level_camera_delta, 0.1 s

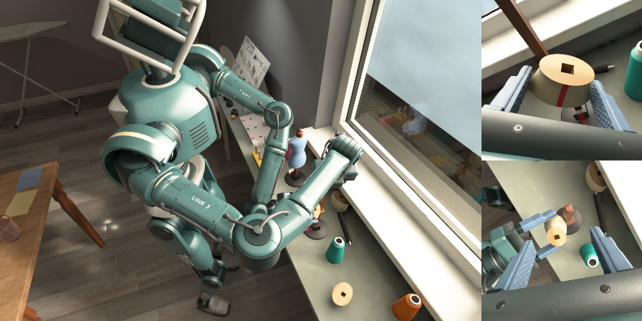R 206 650 538, 0 94 33, 100 1 -3, 68. L 182 797 549, 91 35 23, 0 54 -84, 71. Base. Camera 941, -5 71 71, 100 8 0

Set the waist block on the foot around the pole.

R497492501492516503500 L490502495499500500490 B500500500
